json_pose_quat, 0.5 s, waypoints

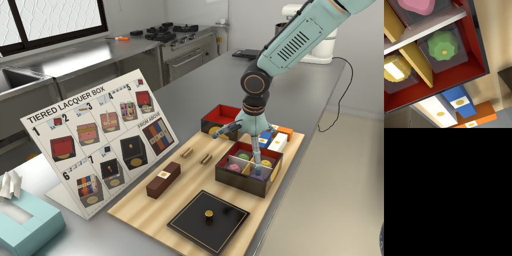R 417 -134 68, 7 -16 -98, 41 -89 18, 142, tips 0 -109 127, 95 55 129, -96 56 129. Base. Camera 317 577 553, 32 -80 -50, -94 -35 -4
{"arm": {"position": [0.417, -0.134, 0.068], "rotation": [0.087, 0.973, 0.214, 0.017], "gripper": 0.142, "thumb": [0.000, -0.109, 0.127], "index": [0.095, 0.055, 0.129], "middle": [-0.096, 0.056, 0.129]}, "base": [0.000, 0.000, 0.000]}

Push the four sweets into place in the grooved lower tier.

{"arm": {"position": [0.468, -0.150, 0.088], "rotation": [0.094, 0.973, 0.212, 0.019]}}
